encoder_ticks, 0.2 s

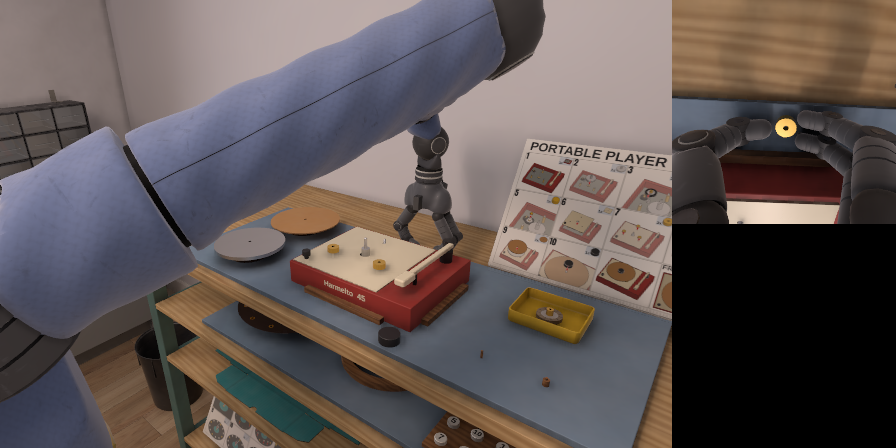R joints 113 22 -127 81 -66 25 -121, 905 -168 15, -1 0 -100, -2 -100 0, 29, tips 0 -26 159, 15 25 160, -15 25 160. Torso joints 569. Base. Camera 29 -657 506, 69 61 -39, 65 -76 -3
3333,2297,607,2972,1300,2334,669,29,0,-26,159,15,25,160,-15,25,160,569,0,0,2048

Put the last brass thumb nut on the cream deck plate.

3333,2297,607,2972,1300,2335,669,18,0,-19,159,15,20,160,-15,20,160,569,0,0,2048
